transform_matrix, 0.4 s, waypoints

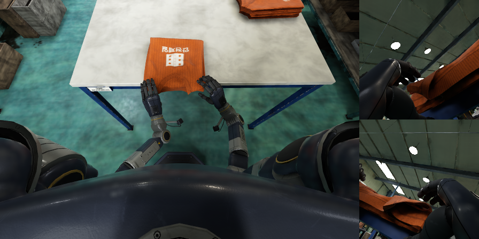R 472 -100 790, 69 70 -21, 15 15 98, 79, tips 15 0 124, 21 94 125, 4 94 125, -13 94 122, -28 95 107. L 471 129 789, 94 26 -21, -20 -5 -98, 79, tips 15 0 124, 21 -94 125, 4 -94 125, -13 -94 122, -28 -95 107. Base. Head 0 69. Camera 88 0 1362, 36 0 -93, 0 -100 0
right matrix: -0.712 0.149 0.686 0.472 0.702 0.152 0.696 -0.100 -0.001 0.977 -0.212 0.790; gripper: 0.079; thumb: 0.015 0.000 0.124; index: 0.021 0.094 0.125; middle: 0.004 0.094 0.125; ring: -0.013 0.094 0.122; little: -0.028 0.095 0.107
left matrix: 0.263 -0.202 0.943 0.471 -0.965 -0.051 0.258 0.129 -0.004 -0.978 -0.209 0.789; gripper: 0.079; thumb: 0.015 0.000 0.124; index: 0.021 -0.094 0.125; middle: 0.004 -0.094 0.125; ring: -0.013 -0.094 0.122; little: -0.028 -0.095 0.107
base: 0.000 0.000 0.000
head: 0.000 1.200

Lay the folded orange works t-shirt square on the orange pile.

right matrix: -0.711 0.154 0.686 0.496 0.703 0.156 0.694 -0.084 0.000 0.976 -0.219 0.792; index: 0.021 0.093 0.125; ring: -0.013 0.093 0.122
left matrix: 0.264 -0.207 0.942 0.495 -0.965 -0.055 0.258 0.132 -0.002 -0.977 -0.215 0.792; index: 0.021 -0.093 0.125; middle: 0.004 -0.093 0.125; ring: -0.012 -0.093 0.122
